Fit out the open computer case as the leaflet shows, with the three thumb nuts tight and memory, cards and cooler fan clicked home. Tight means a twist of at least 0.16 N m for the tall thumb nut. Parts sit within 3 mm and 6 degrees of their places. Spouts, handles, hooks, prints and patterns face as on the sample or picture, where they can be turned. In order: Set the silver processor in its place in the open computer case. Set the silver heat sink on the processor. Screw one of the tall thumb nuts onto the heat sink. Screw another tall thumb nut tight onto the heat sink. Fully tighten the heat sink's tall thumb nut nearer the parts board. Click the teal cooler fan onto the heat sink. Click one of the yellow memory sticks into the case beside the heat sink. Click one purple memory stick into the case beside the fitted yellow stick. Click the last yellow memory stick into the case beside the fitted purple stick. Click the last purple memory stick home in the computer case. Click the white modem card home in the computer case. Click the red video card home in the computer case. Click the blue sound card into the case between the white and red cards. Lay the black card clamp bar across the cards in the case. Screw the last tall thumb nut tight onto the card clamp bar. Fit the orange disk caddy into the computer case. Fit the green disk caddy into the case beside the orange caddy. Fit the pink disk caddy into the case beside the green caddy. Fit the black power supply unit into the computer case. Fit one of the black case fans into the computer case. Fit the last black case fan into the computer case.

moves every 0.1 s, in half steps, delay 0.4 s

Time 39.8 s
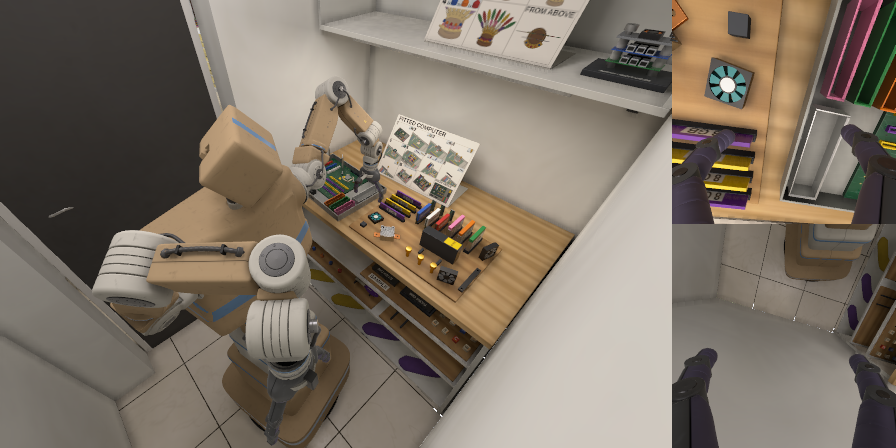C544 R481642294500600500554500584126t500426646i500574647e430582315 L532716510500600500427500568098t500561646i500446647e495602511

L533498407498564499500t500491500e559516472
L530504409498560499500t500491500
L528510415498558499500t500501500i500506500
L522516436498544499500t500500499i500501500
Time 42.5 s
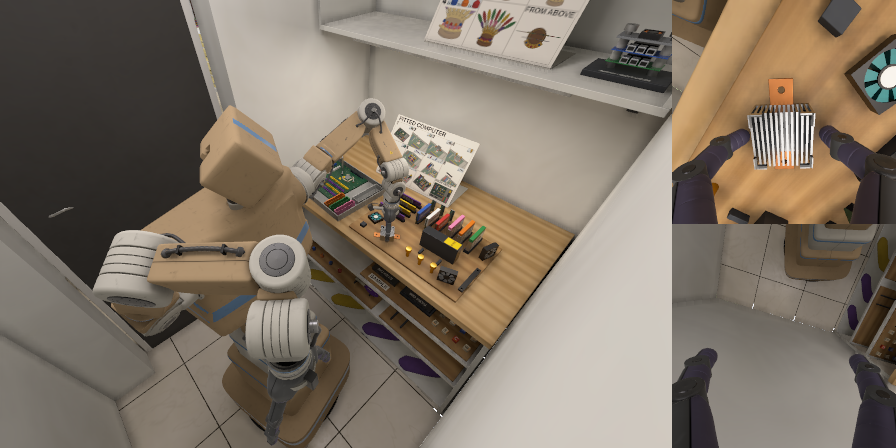C544 R481642293500600500554500584126t500426646i500574647e430582315 L547728470500600500516500599067t500542646i500459647e524617500

Lt500495500i500505500
Lt500499500i500499500
Lt500492499i500513498
Lt500482496i500527493
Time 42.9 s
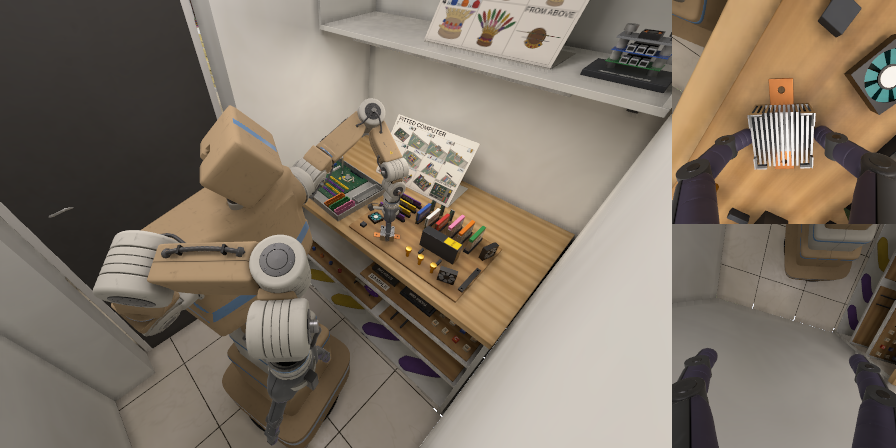C544 R481642293500600500554500584126t500426646i500574647e430582315 L547728470500600500516500599054t500535646i500465647e524617500

Lt500475493i500537487
L496494499
L496484499t500474492i500537487
L497470503500498500500
L488456526500482500500
L477450554501464498500e447458523
L468458576500450500500e438456525
L465466588500438500500
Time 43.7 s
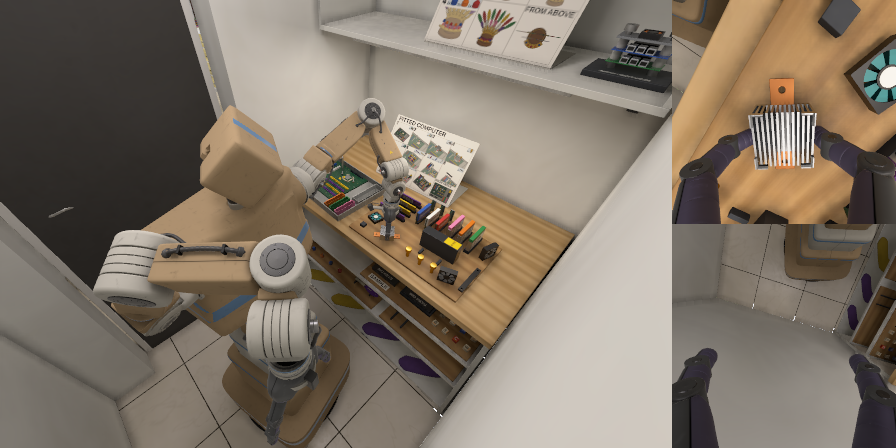C544 R481642294500600500554500584126t500426646i500574647e430582315 L547726470500600500515500599049t500533646i500467646e523615501

L464474591502436501500
L461478593502436501500
L461480593502436501500
L461482593502436501500
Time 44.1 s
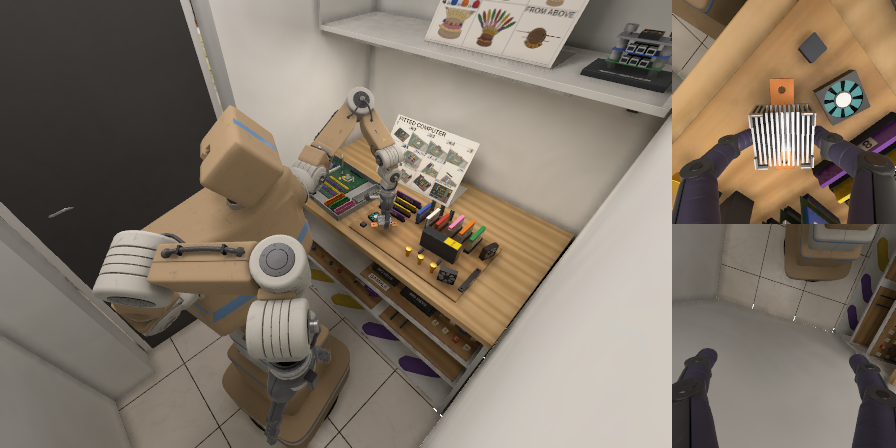C544 R481642294500600500554500584126t500426646i500574647e430582315 L542718483500600499485501599049t500533646i500467646e509606507

L462490591501438502500
L464496591500438500500
L464498591500436500500
L463498593502434501500
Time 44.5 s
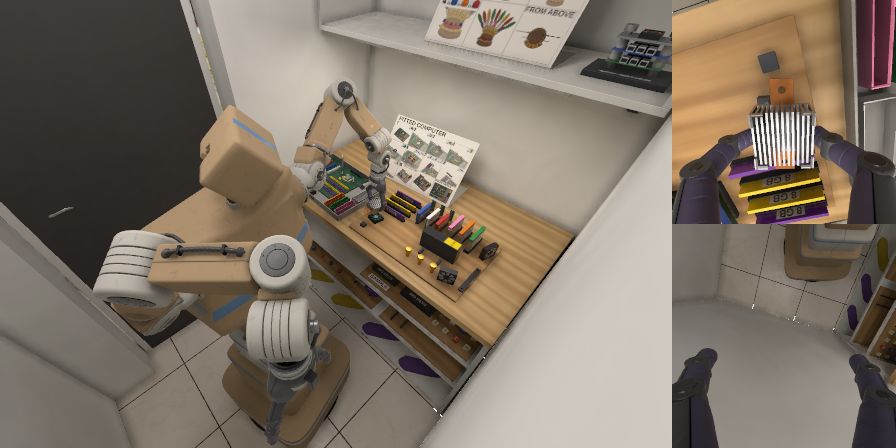C544 R481642294500600500554500584126t500426646i500574647e430582315 L534714503500600500440500580049t500533646i500467646e495601510

L461498593502436501500
L462496591502438501500
L464496591502436501500
L464498591502436501500
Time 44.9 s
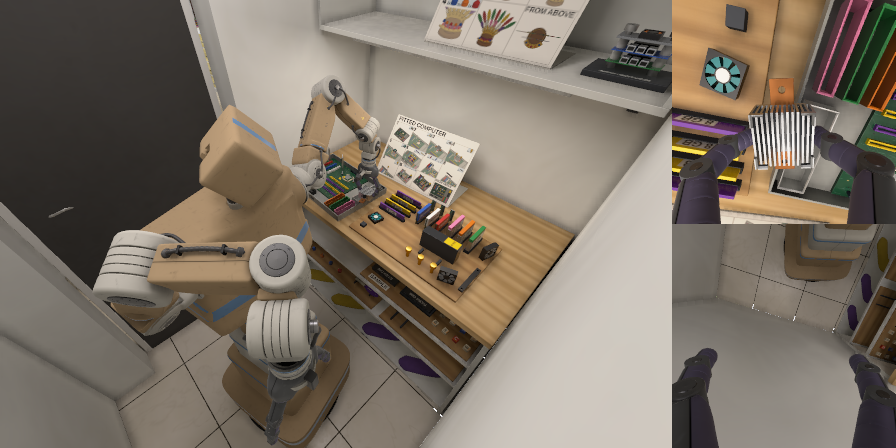C544 R481642294500600500554500584126t500426646i500574647e430582315 L527714524500600499410500543049t500533646i500467646e488603514

L464500591502436501500
L464500589502438501500
L462504589502438499500
L466510584502442499500
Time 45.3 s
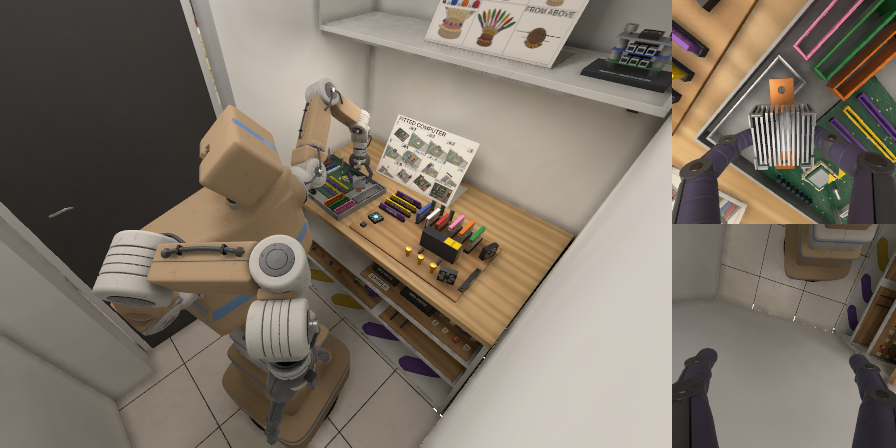C544 R481642294500600500554500584126t500426646i500574647e430583315 L519714544500600499400500496049t500533646i500467646e484607517

L475516561502458501500
L484518537502476501500
L493510517502490501500
hold
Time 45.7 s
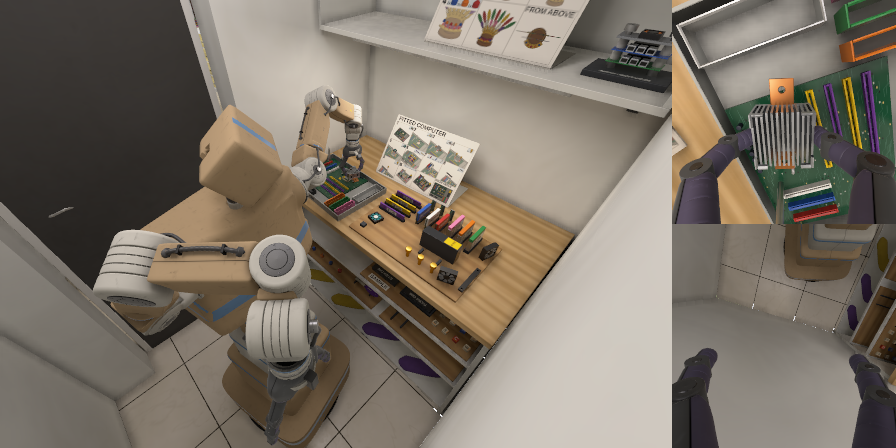C544 R481642294500600500554500584126t500426646i500574647e430583315 L512716563500600500413500451049t500533646i500467646e483617522

L497496497
hold
hold
hold
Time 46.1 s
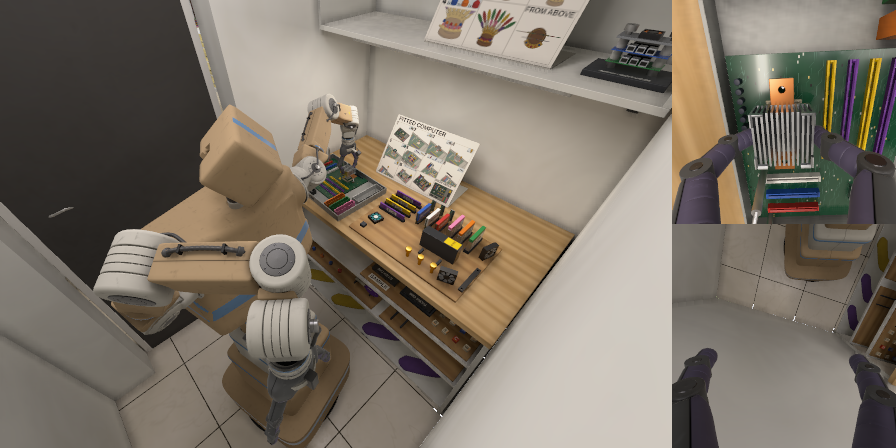C544 R481642294500600500554500584126t500426646i500574647e430583315 L509719571499600500422499437049t500533646i500467646e485622524

L498496499
L498496499
L498496499
L498496499
hold
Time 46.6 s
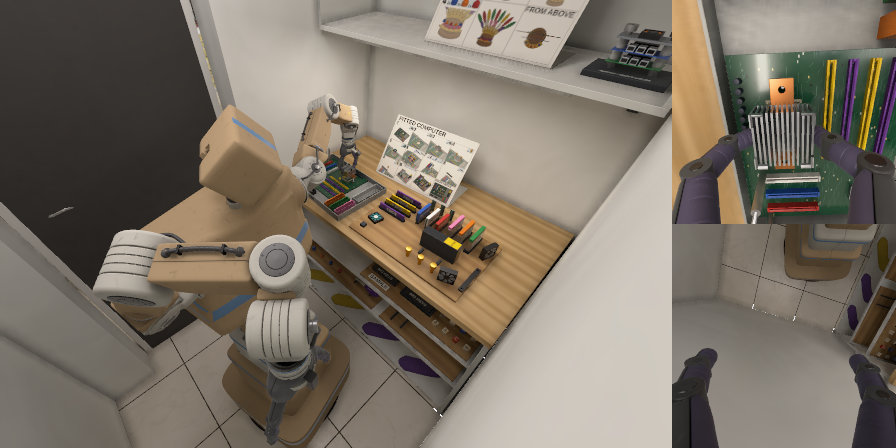C544 R481642294500600500554500584126t500426646i500574647e430583315 L509719571499600500422499437049t500533646i500467646e485621523

hold
L497502497501498498500
L495510496
L495514496499498498500
L496514499
L498510499
L498510499
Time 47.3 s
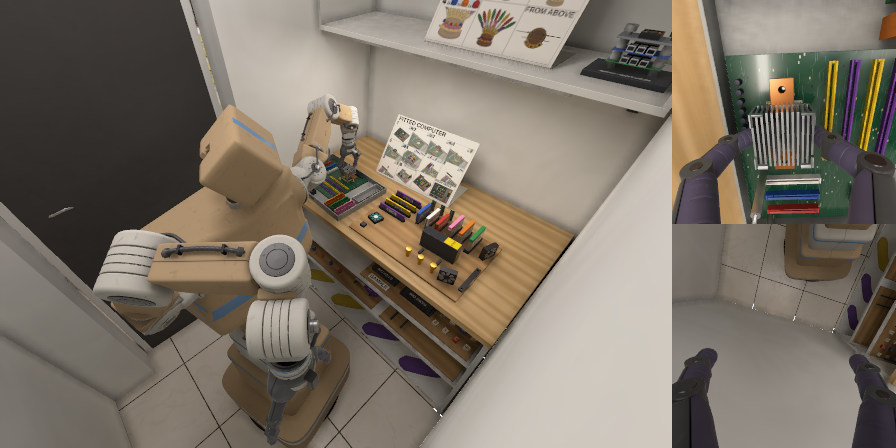C544 R481642294500600500554500584126t500426646i500574647e430583315 L509721570500600500423500437049t500533646i500467646e484622524

L496508499
L496504499
hold
L498498499
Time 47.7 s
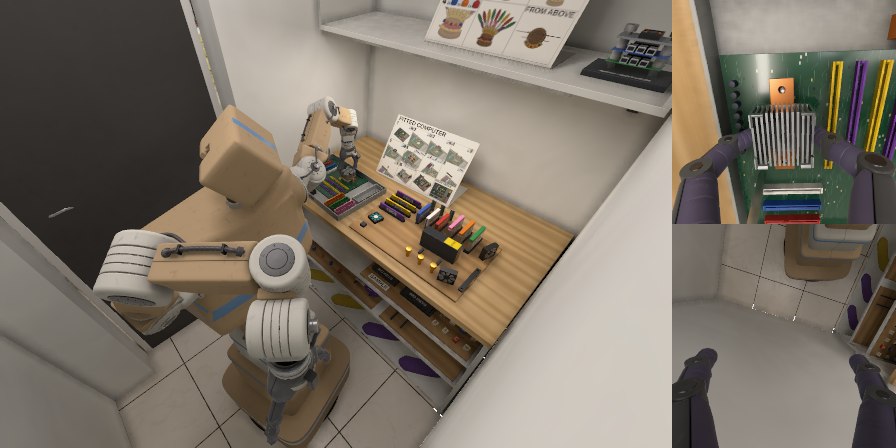C544 R481642294500600500554500584126t500426646i500574647e430583315 L509724570501600499423500436049t500533646i500467646e484625525

hold
hold
Lt500481495i500529492
Lt500493499i500510499
Lt500501500i500499500
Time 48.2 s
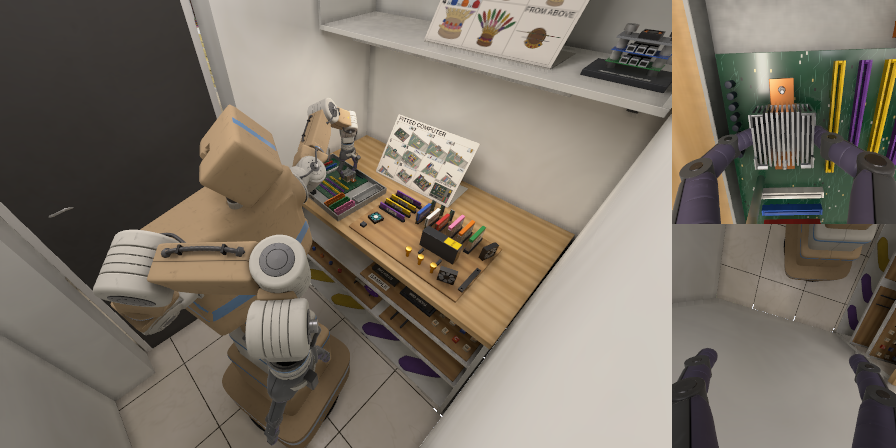C544 R481642293500600500554500584126t500426646i500574647e430583315 L509725570501600500423500436049t500533646i500467646e484626525

Lt500503500i500497500
Lt500505500i500496500
Lt500506500i500496500
Lt500504500i500497500
Li500499500
L496494499
L496482499
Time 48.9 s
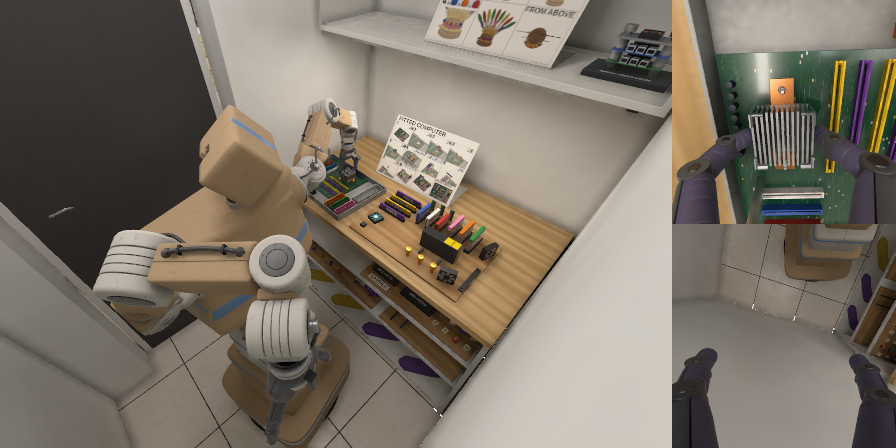C544 R481642294500600500554500584126t500426646i500574647e430583315 L509725570501600500423500436058t500537646i500463647e485626525

L498466499
L499458498
L497460497
L496474499
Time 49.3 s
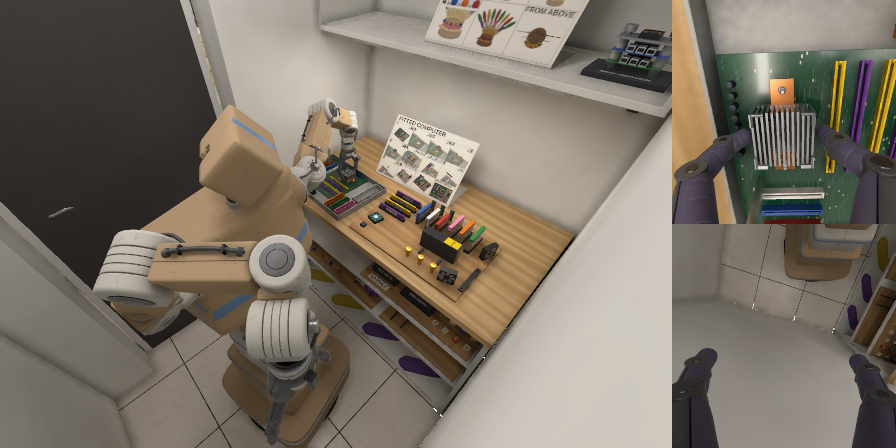C544 R481642294500600500554500584126t500426646i500574647e430583315 L509725570501600500423500436062t500540646i500461647e484625525

hold
L498496499500500500500
hold
L499496496500502500500t500494500i500506500
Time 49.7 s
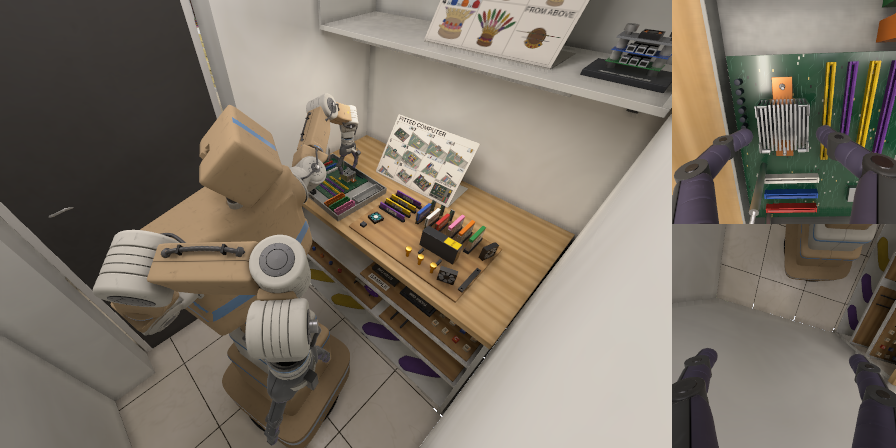C544 R481642293500600500554500584126t500426646i500574647e430583315 L509717570501600500423500436062t500540646i500461647e483620523

L506484481500510500500t500488500i500512500
L514474460500518500500t500488500i500512500
L524476434501532498500t500496499i500506499e496452480
L533482412501544498500t500489497i500517495e499450477
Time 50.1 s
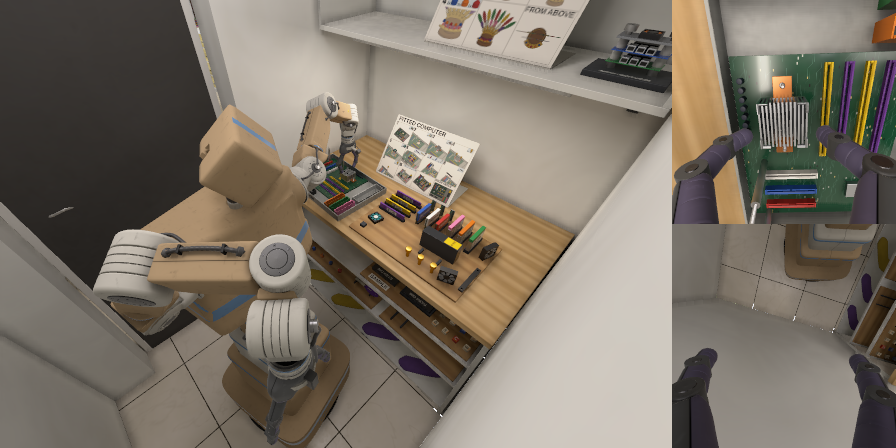C544 R481642294500600500554500584126t500426646i500574647e430583315 L509717570500600500423500436062t500540646i500461647e484620523

L539490401500548500500t500495499i500507498e502462480
L541496400500550500500t500488497i500517495
L541498400498550499500t500504502i500493503
L539498399498550499500t500505502i500492503
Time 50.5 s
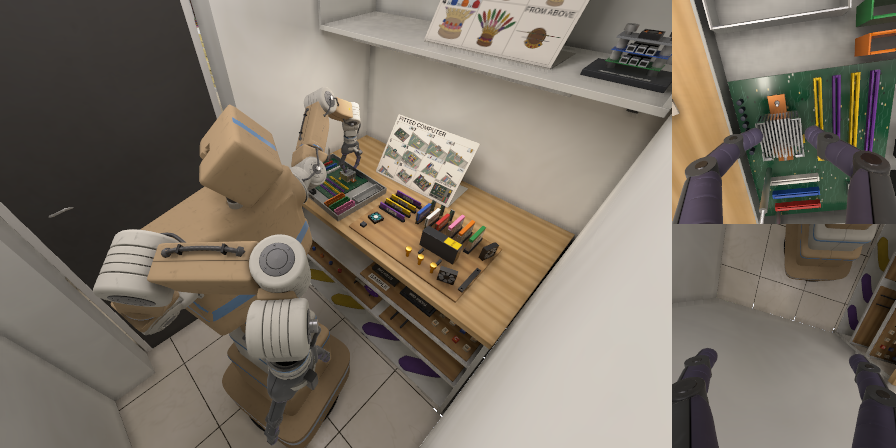C544 R481642293500600500554500584126t500426646i500574647e431583315 L514713559501600500413501452039t500529646i500473646e482610519

L539496399498550499500
L539496401498548499500
L541498402498548499500
L541498402498550499500
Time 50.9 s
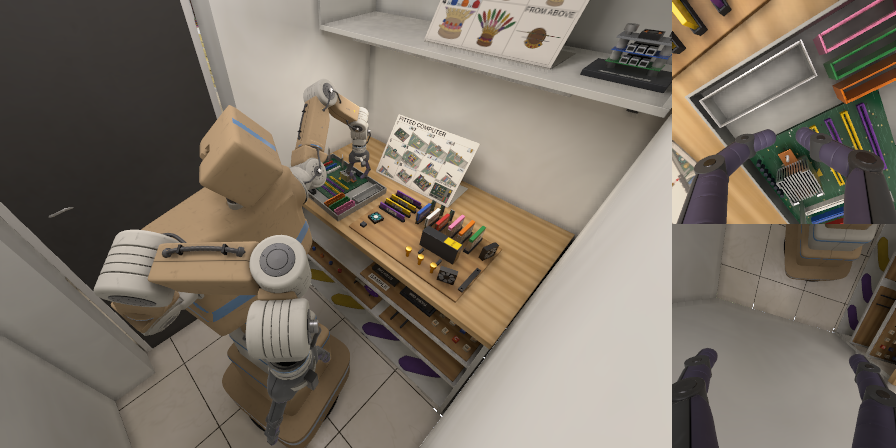C544 R481642294500600500554500584126t500426646i500574647e431583315 L523712537500600501401501487024t500522645i500482645e485605515

L541498400498550499500
L539498401500548500500
L539496401500548500500
L539496399498550499500
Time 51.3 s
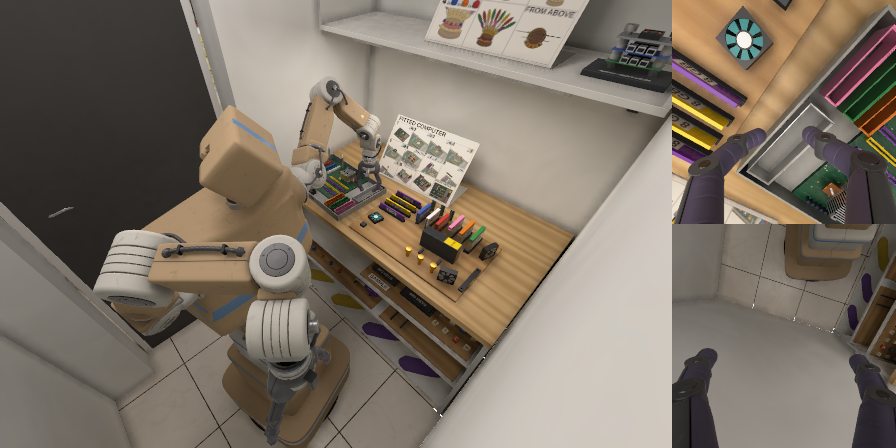C544 R481642293500600500554500584126t500426646i500574647e430583315 L532712516500600500403500525035t500526646i500475647e492603513

L541496400499550498500e566520476
L541496400499550498500e569518467
L541496400498548499500e572518457
L542496398498548499500e572512443
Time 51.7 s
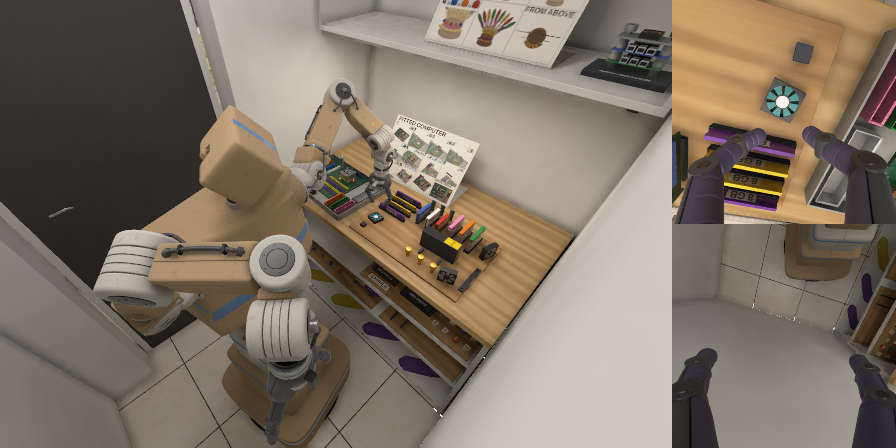C544 R481642293500600500554500584126t500426646i500574647e430583315 L542712494500600500419500559035t500526646i500474647e504606510

L542496398499550498500e569500425
L542498398499550498500e562490412
L538502403498548499500
L534508408498544499500
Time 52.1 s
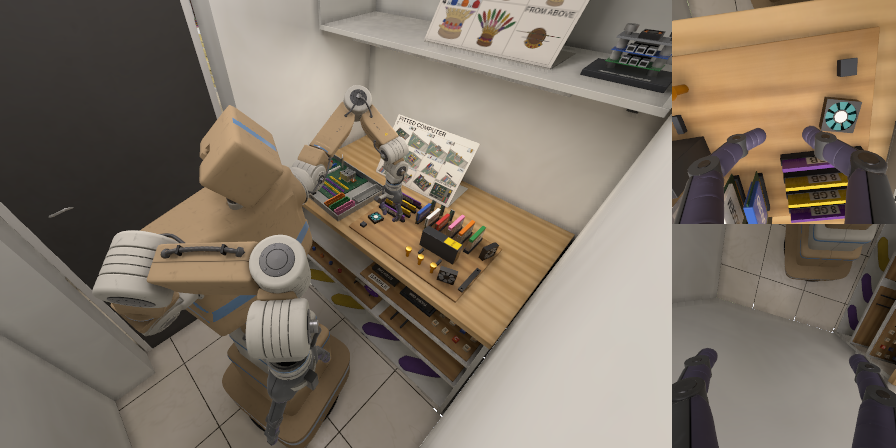C544 R481642293500600500554500584126t500426646i500574647e430582315 L551712473500600500445500584035t500526646i500474647e519609500

L525516432498532499500
L514518460498520499500
L507510483499510498500
hold
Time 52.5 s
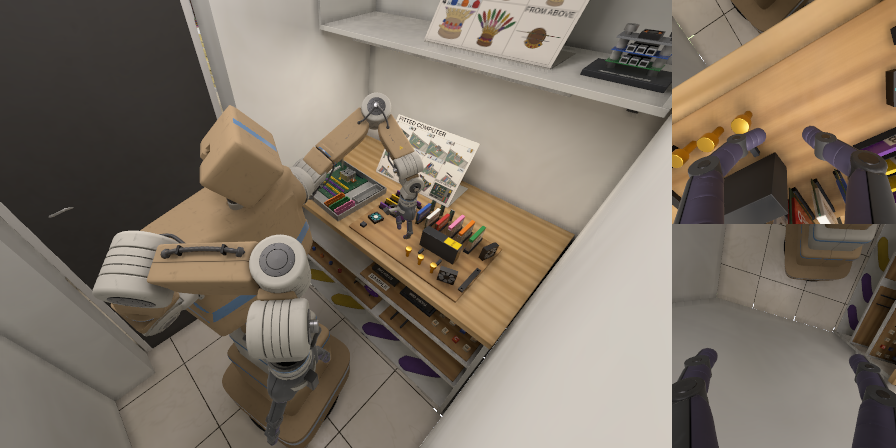C544 R481642293500600500554500584126t500426646i500574647e430582315 L560714451500600501480499598035t500526646i500474647e531607480

hold
hold
hold
hold
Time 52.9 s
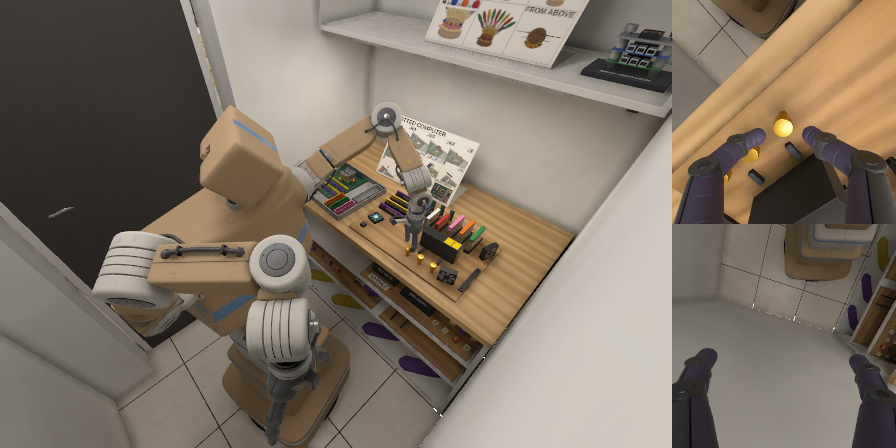C544 R481642294500600500554500584126t500426646i500574647e430582315 L563717444500600500493500600035t500526646i500474647e535609474

L496508501
L496518501
L498522499499498502500
L498520499
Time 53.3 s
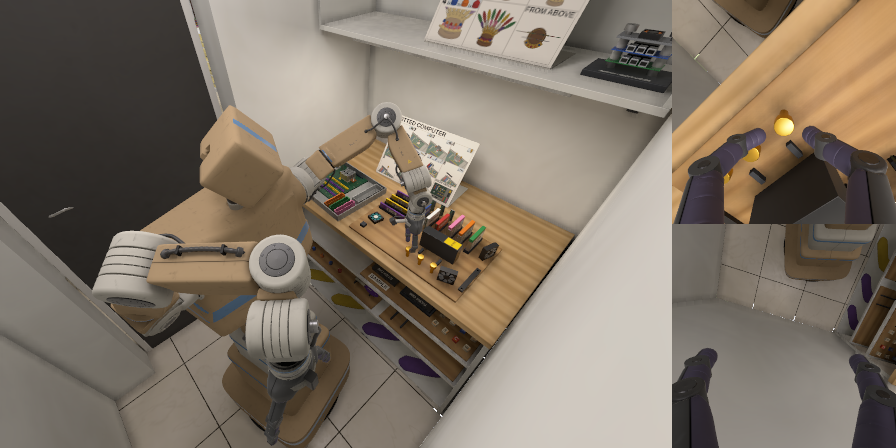C544 R481642293500600500554500584126t500426646i500574647e430582315 L563717444500600500493500600035t500526646i500474647e534609475

L496512501
hold
hold
L498496499
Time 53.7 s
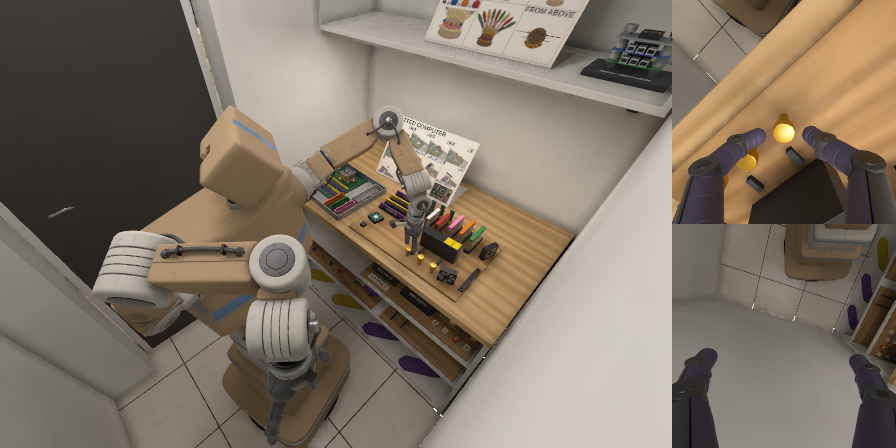C544 R481642293500600500554500584126t500426646i500574647e430582315 L563722444499600500492500600035t500526646i500474647e536612474

Lt500495500i500505500
hold
Lt500495500i500505500
Lt500495500i500505500
Lt500495500i500505500
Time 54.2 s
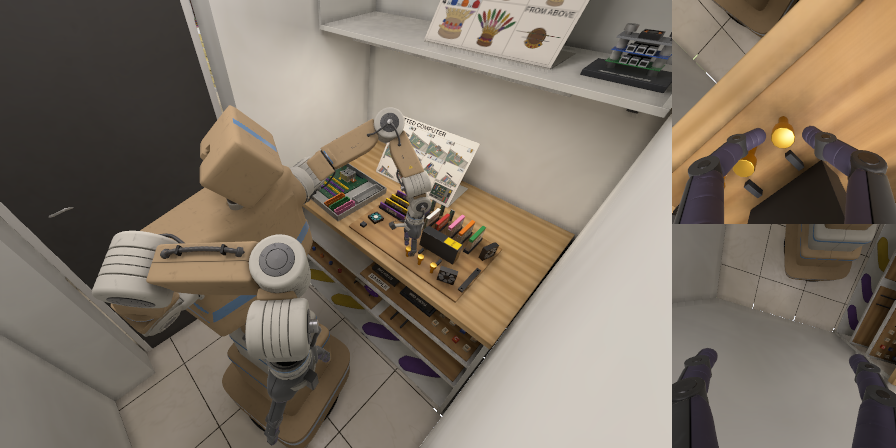C544 R481642293500600500554500584126t500426646i500574647e430582315 L563723444499600500492500600035t500526646i500475647e537613474

Lt500495500i500505500
Lt500499499i500503499
Lt500495498i500508497
Lt500492496i500514494
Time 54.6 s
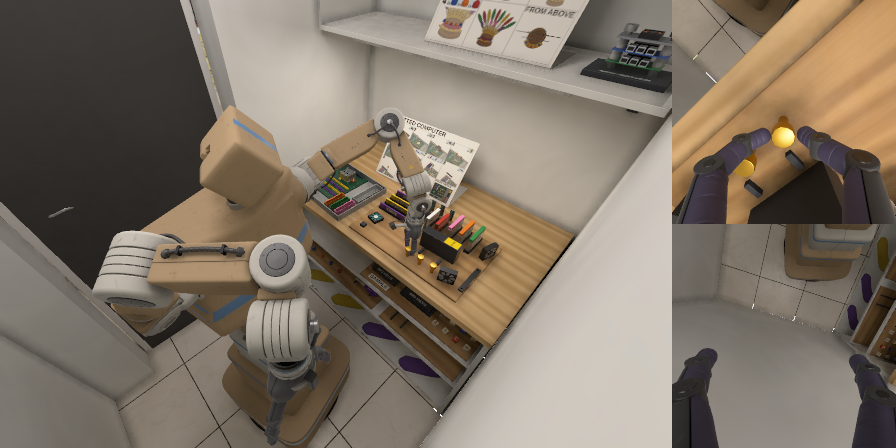C544 R481642293500600500554500584126t500426646i500574647e430582315 L563723444499600500492500600022t500519646i500480647e537613474

Lt500490496i500515494
L496494499
L496480499t500490497i500514495
L497466503
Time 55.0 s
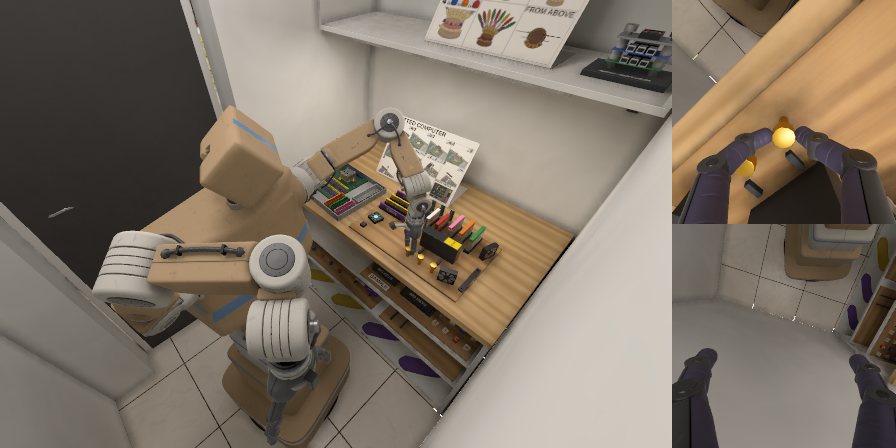C544 R481642293500600500554500584126t500426646i500574647e430582315 L563723444499600500492500600019t500518646i500482646e537613474

L487456528501486498500
L475452555500472500500
L465462579500458500500
L461478593500450500500
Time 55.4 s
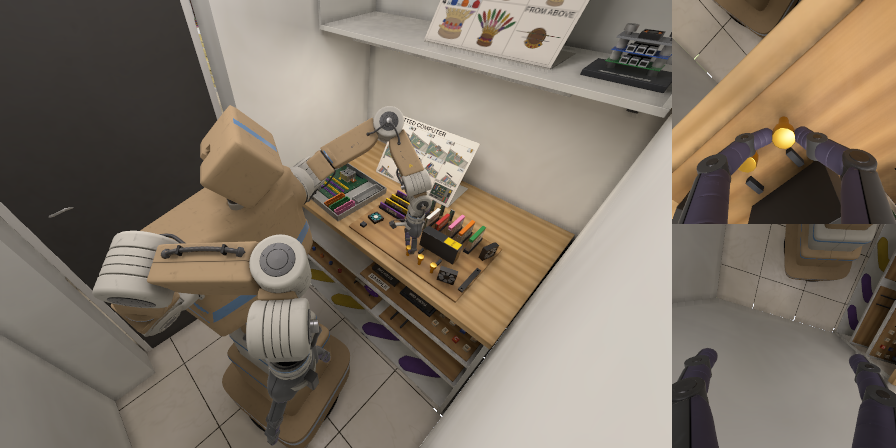C544 R481642293500600500554500584126t500426646i500574647e430582315 L563719444500600500492500600018t500518646i500482646e535610475

L459490598502448501500
L457494598502448501500e443514577
L457494598502448501500e437504562
L457494600502446501500e432494550
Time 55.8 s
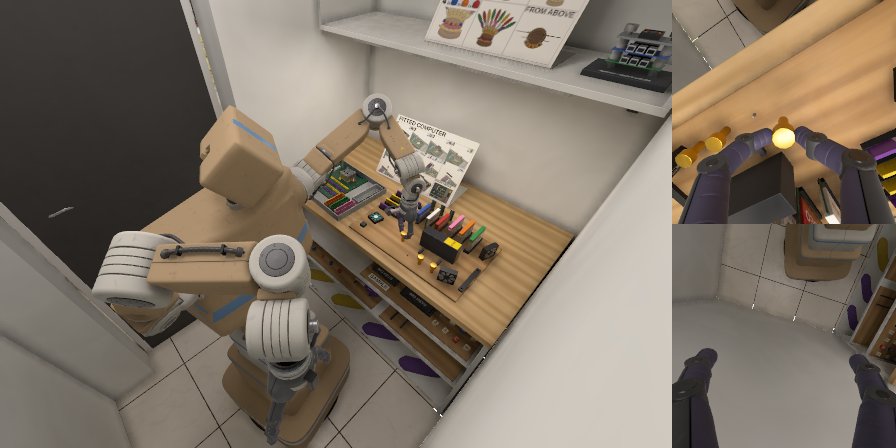C544 R481642294500600500554500584126t500426646i500574647e430582315 L557712460500600499464501593018t500517646i500482646e525609493

L456494602502446501500e433484536
L457494600502448501500
L456494604502446501500
L457492600502448501500
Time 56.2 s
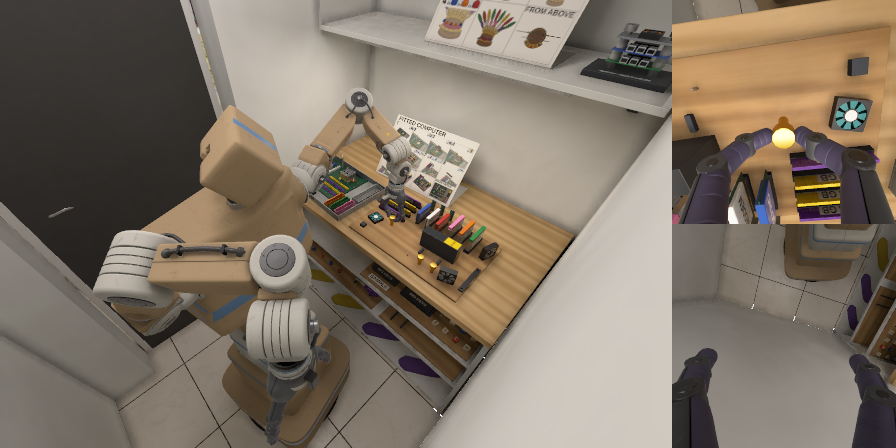C544 R481642293500600500555500584126t500426646i500574647e430583315 L549712481501600499431501572018t500517646i500482646e510610508

L456492602502446501500
L457494600502446501500
L457494598502448501500
L457494600502448501500
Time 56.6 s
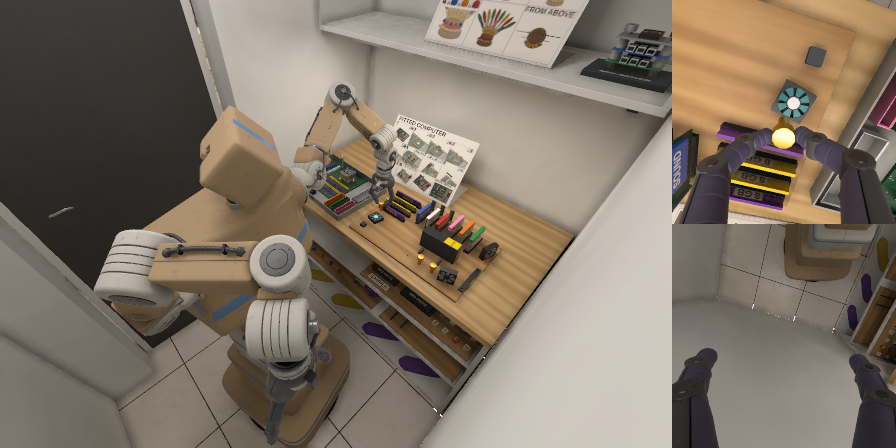C544 R481642294500600500555500584126t500426646i500574647e430583315 L540711503501600499408501539018t500517646i500482646e496606513

L457494598502450501500
L458492596502448501500
L457492598502446501500
L457496600502448501500
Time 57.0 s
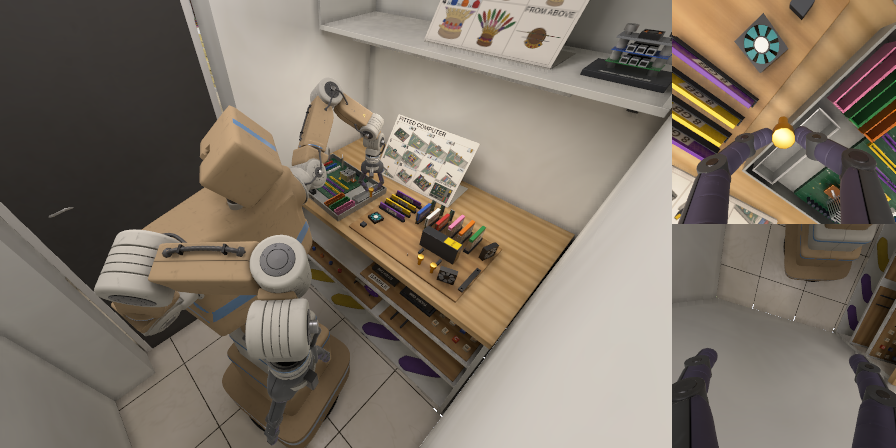C544 R481642294500600500554500584126t500426646i500574647e431583315 L531710525501600500400501500018t500517646i500482646e486605515

L461502595502450501500
L463506585502454501500
L472512565502466501500
L482518538502480499500
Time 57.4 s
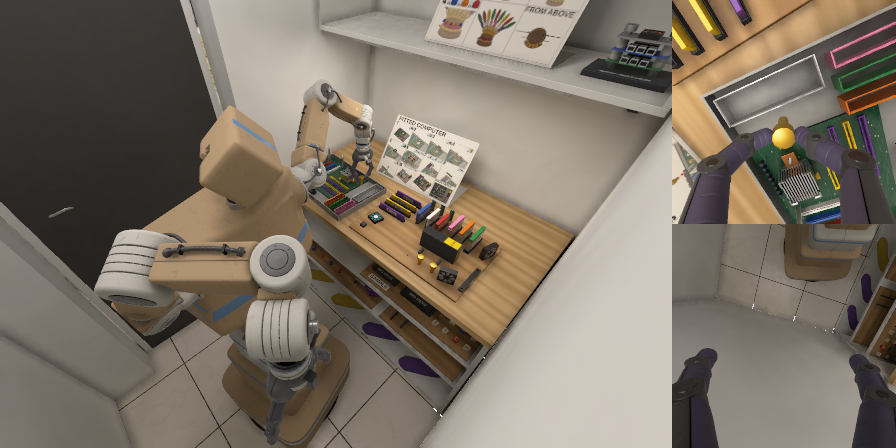C544 R481642294500600500554500584126t500426646i500574647e431583315 L522710547500600500408500461018t500517646i500482646e482608518

L491512516502490499500
hold
L498496499
hold
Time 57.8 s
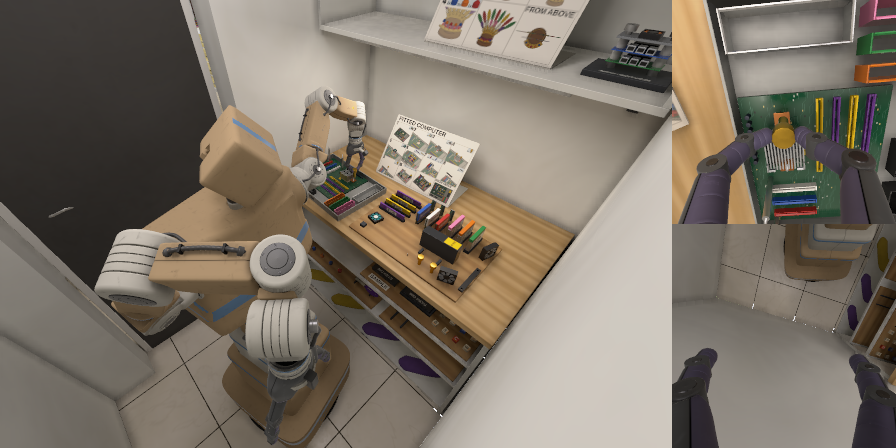C544 R481642294500600500554500584126t500426646i500574647e431583315 L516713561500600500421500438018t500517646i500482646e483615521

L498498499
L496504499498500501500
L496510501
L498514501498500501500
L498514499
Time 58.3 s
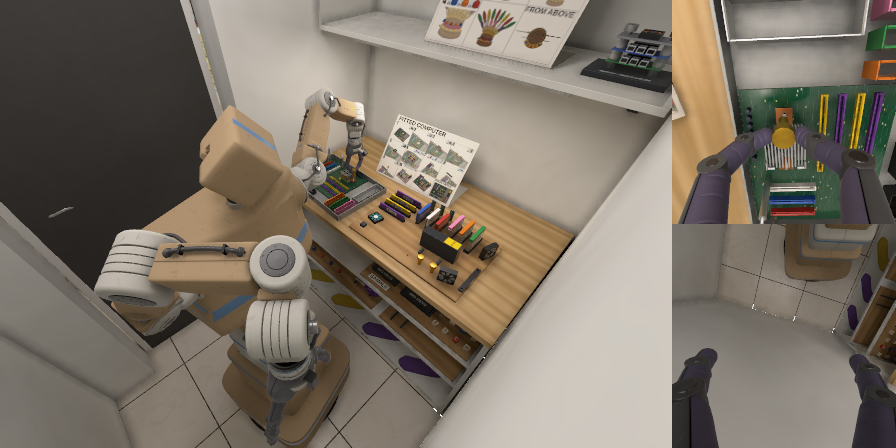C544 R481642293500600500554500584126t500426646i500574647e431583315 L516713562500600501422501437018t500517646i500482646e483616521

L497510497
L496506499
hold
L498502499
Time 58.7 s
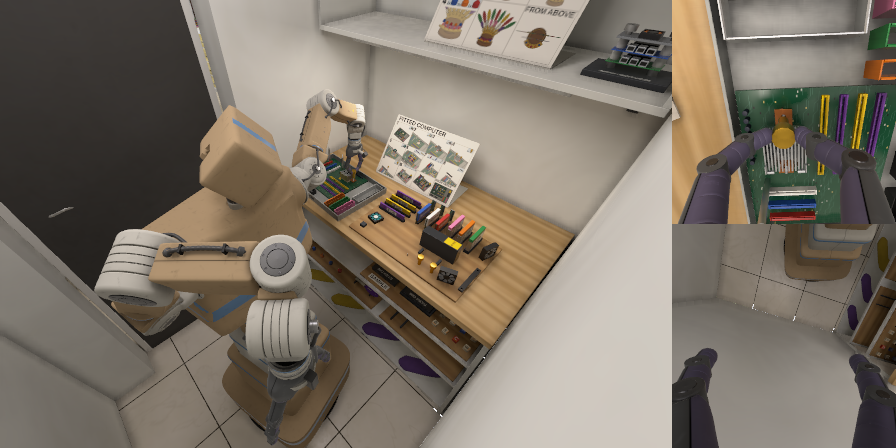C544 R481642294500600500554500584126t500426646i500574647e431583315 L516716562499600499422499437018t500517646i500482646e485618522

hold
L498498499
hold
hold
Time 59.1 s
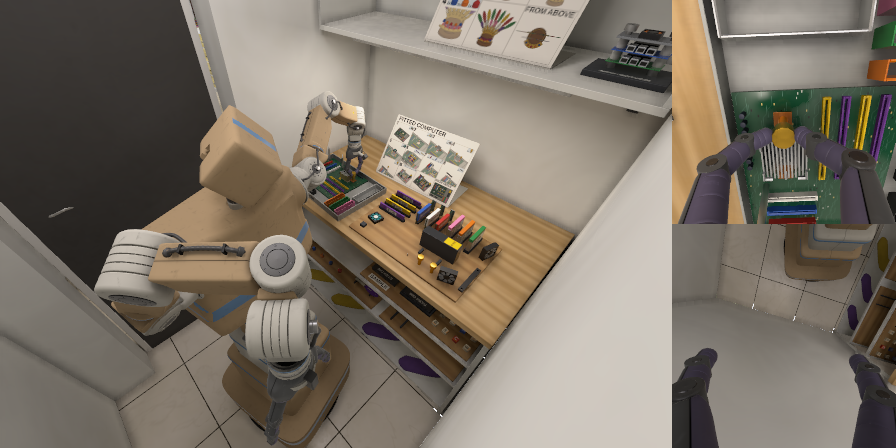C544 R481642294500600500554500584126t500426646i500574647e431583315 L516718562499600499422499437018t500517646i500482646e485619523

L498498499501546498500
L498498499501594498500
L496498499501612498500
L498498499501610498500
L498498499501610498500
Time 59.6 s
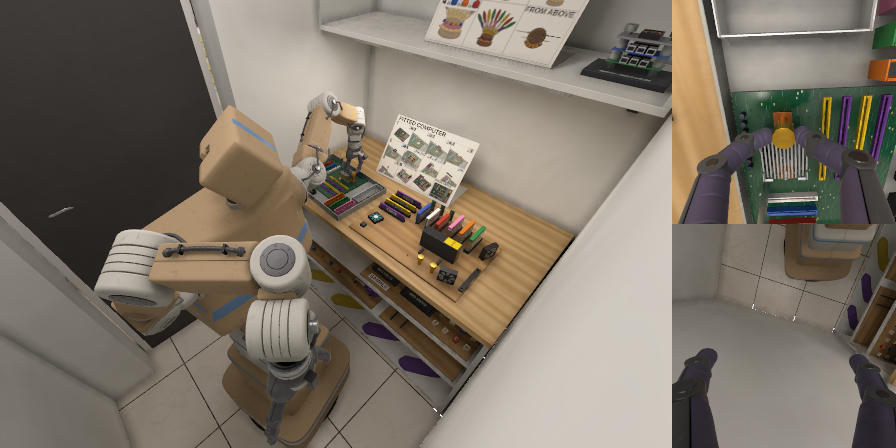C544 R481642294500600500554500584126t500426646i500574647e431583315 L516718562499600499420499440018t500518646i500483646e485619522

L498498499500610500500e527486487
L498498499500612500500
L498498499501608498500
L498498499501612498500
